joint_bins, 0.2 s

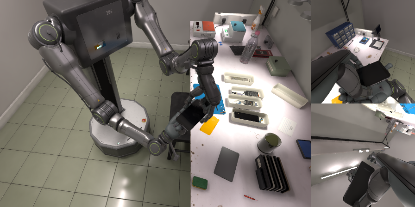R joints 35 0 58 140 -69 89, 748 -50 1095, 25 10 96, 6 99 -12, 114, tips 18 -41 127, 25 151 128, 5 152 129, -15 152 124, -36 146 103. L joints 61 -5 83 15 -105 35, 746 -44 1095, -17 -37 -91, -99 6 16, 45, tips 19 -12 148, 18 -97 149, 8 -53 74, -12 -51 66, -26 -50 61. Torso joints 753. Camera 912 -456 1658, -44 47 -77, 74 67 -1

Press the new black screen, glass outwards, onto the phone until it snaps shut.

128 128 127 128 127 127 255 128 128 128 128 128 128 128 128 128 128 128 128 128 128 128 128 128 128 128 128 128 67 128 128 128 128 128 128 128 128 128 128 128 128 128 128 128 128
